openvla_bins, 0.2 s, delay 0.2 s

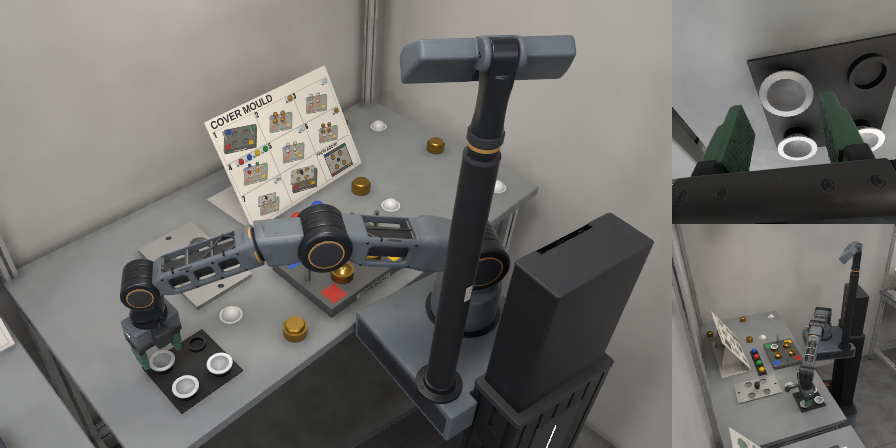R -356 253 1271, -1 76 65, 72 -44 53, 61. Base. Camera 1967, 1 -76 -65

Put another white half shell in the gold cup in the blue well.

128 134 135 128 128 128 164 128 128 128
